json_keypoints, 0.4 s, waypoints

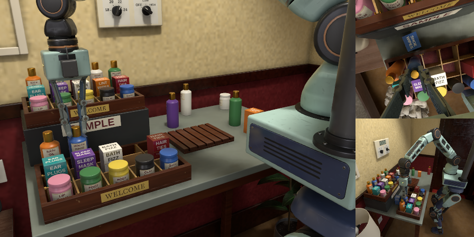R 409 433 939, 0 0 -100, 0 -100 0, 21. Base. Camera -311 536 1192, 83 -45 -33, -48 -88 -2
{"arm": {"points": [408.5, 433.5, 1059.1, 409.0, 453.6, 939.0, 408.8, 412.5, 939.2]}, "base": [0.0, 0.0, 0.000]}

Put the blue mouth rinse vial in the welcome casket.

{"arm": {"points": [408.4, 433.5, 1058.1, 408.9, 461.1, 938.0, 408.7, 405.0, 938.2]}, "base": [-0.1, -0.1, 0.000]}
